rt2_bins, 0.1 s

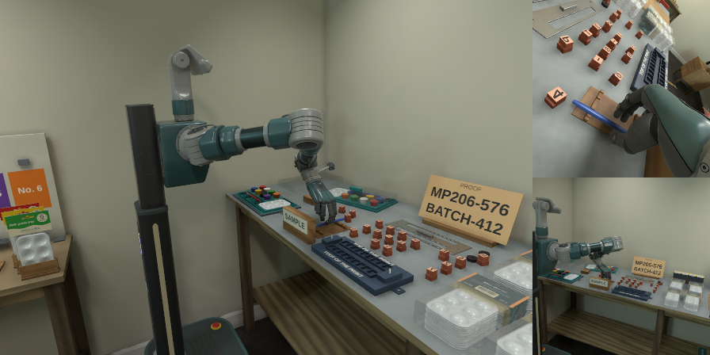R 463 -276 36, -1 0 -100, 1 -100 0, 20, tips 15 30 124, 23 64 125, 7 65 126, -10 41 66, -22 40 59. Base. Camera -199 -1186 488, 42 87 -25, 90 -44 -4

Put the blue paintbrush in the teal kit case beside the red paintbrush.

0 128 128 127 128 128 128 202 128 128 128 128 128 128 128 128 128 128 128 128 128 128 128 128 128 128
